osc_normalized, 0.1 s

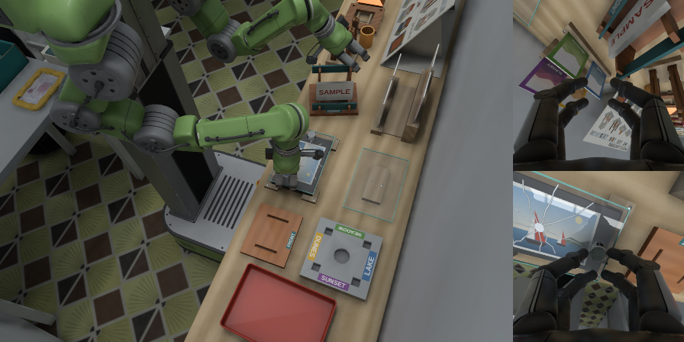R 374 -94 52, -5 -2 -100, 34 -94 0, 26, tips 19 -22 147, 18 20 147, -18 11 143, -18 -10 143. L 453 246 191, 50 29 -82, -75 61 -24, 32, tips 18 24 147, 18 -24 147, -18 -24 147, -18 24 147. Base. Camera 596 -561 986, -28 42 -86, 92 39 -11

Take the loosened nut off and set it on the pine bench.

[0.000, 0.000, 0.000, 0.000, 0.000, 0.000, 0.49, 0.000, 0.007, 0.000, 0.000, 0.000, 0.000, 0.000, 0.013, 0.000, 0.000, -0.008, 0.000, 0.000, 0.000, 0.000, 0.000, 0.000, 0.000, 0.50, 0.000, 0.000, 0.000, 0.000, 0.000, 0.000, 0.000, 0.000, 0.000, 0.000, 0.000, 0.000, 0.000, 0.000, 0.000]
